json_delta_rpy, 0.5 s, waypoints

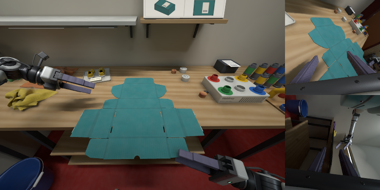R 290 -108 802, 19 98 1, 0 -1 100, 44. L 498 323 907, 34 -77 -54, -36 -63 69, 96. Base. Head 8 42. Camera 153 12 1211, 74 10 -67, 14 -99 0

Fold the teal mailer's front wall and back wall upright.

{"right": {"position": {"x": -3.8, "y": 60.3, "z": -0.1}, "rotation": {"roll": -0.7, "pitch": -0.2, "yaw": -6.5}}, "left": {"position": {"x": 0.1, "y": 0.0, "z": 0.0}}}
